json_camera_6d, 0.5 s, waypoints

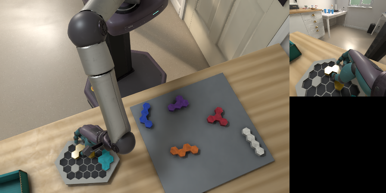R -237 182 1029, -48 61 63, -54 -77 33, 22, tips 15 21 125, 15 72 125, 6 44 68, -10 41 60, -21 39 54. Base. Camera 1049, 0 -41 -91
{"arm": {"position": [-0.237, 0.182, 1.029], "rotation": [-0.691, 0.185, -0.699, -0.544, -0.770, 0.334], "gripper": 0.022, "thumb": [0.015, 0.021, 0.125], "index": [0.015, 0.072, 0.125], "middle": [0.006, 0.044, 0.068], "ring": [-0.010, 0.041, 0.060], "little": [-0.021, 0.039, 0.054]}, "base": [0.000, 0.000, 0.000]}

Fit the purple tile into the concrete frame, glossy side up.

{"arm": {"position": [-0.219, 0.158, 0.998], "rotation": [-0.659, 0.228, -0.717, -0.599, -0.735, 0.317], "gripper": 0.057, "thumb": [0.015, -0.004, 0.125], "index": [0.015, 0.098, 0.125], "middle": [0.006, 0.044, 0.073], "ring": [-0.010, 0.040, 0.065], "little": [-0.022, 0.039, 0.059]}, "base": [0.000, 0.000, 0.000]}
